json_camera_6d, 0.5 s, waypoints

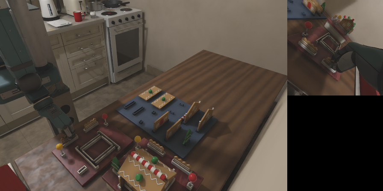R -286 154 691, 4 81 59, 78 34 -52, 1, tips 15 37 124, 23 53 125, 7 53 125. Base. Camera 1456, 0 -79 -61
{"arm": {"position": [-0.286, 0.154, 0.691], "rotation": [0.626, -0.477, 0.617, 0.779, 0.343, -0.524], "gripper": 0.001, "thumb": [0.015, 0.037, 0.124], "index": [0.023, 0.053, 0.125], "middle": [0.007, 0.053, 0.125]}, "base": [0.000, 0.000, 0.000]}

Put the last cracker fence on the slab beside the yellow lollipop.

{"arm": {"position": [-0.286, 0.159, 0.694], "rotation": [0.617, -0.470, 0.632, 0.787, 0.334, -0.519], "gripper": 0.001, "thumb": [0.015, 0.036, 0.124], "index": [0.023, 0.055, 0.125], "middle": [0.007, 0.054, 0.125]}, "base": [0.000, 0.000, 0.000]}
